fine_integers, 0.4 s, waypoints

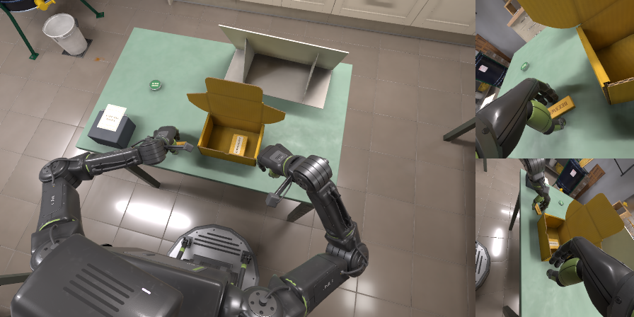R 400 -178 163, 0 0 -100, 57 82 0, 10, tips 15 34 125, 21 59 125, 4 59 126, -13 60 121, -27 62 109. L 468 180 15, 0 0 -100, -96 -29 0, 44, tips 15 -18 125, 21 -76 126, 4 -78 125, -13 -77 121, -27 -79 109. Base. Camera 165 -174 909, 32 12 -94, 24 -97 -4
39956,-17761,16272,-9333,-29991,10,1017,1517,3397,12467,2093,5910,12523,405,5917,12561,-1271,5969,12135,-2716,6156,10929,46820,17997,1524,-25244,18697,15,4436,1544,-1768,12469,2109,-7574,12594,394,-7834,12535,-1295,-7718,12122,-2707,-7940,10930,0,0,0

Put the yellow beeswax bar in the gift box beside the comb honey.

39958,-17772,16270,-9334,-29999,-9,1015,1530,3398,12471,2091,5916,12523,406,5929,12616,-1273,5965,12137,-2721,6152,10931,46772,17976,1462,-25248,18704,26,3541,1546,-2270,12469,2107,-7006,12572,396,-7133,12532,-1295,-7201,12122,-2707,-7539,10930,-11,-12,1
